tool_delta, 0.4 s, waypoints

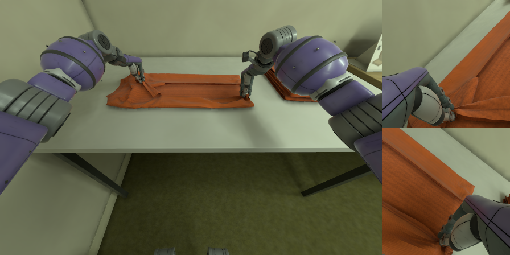R 231 326 485, 0 98 -21, 0 21 98, 0, tips 15 43 124, 22 50 126, 7 52 126, -13 47 121. L -243 309 583, 5 99 13, -37 14 -92, 0, tips 16 -38 126, 21 -52 126, 6 -51 125, -13 -47 122. Base. Head 0 49. Camera 1165, 0 75 66, 100 0 0

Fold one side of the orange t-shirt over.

R498519494t506540476i496475487m498487492r500500500 L487484501512500498500t505456475i497527486m498512493r500499500 E500499
